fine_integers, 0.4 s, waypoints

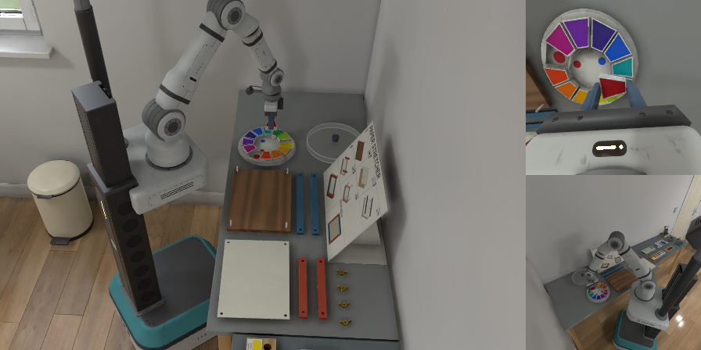R 521 37 88, 1 0 -100, 62 79 0, 46. Base. Camera -451 -1340 1414, 41 60 -69, 83 -55 1
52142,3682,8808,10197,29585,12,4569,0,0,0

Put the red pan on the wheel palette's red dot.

42825,-1611,6781,15988,26987,-59,3791,-28,0,0
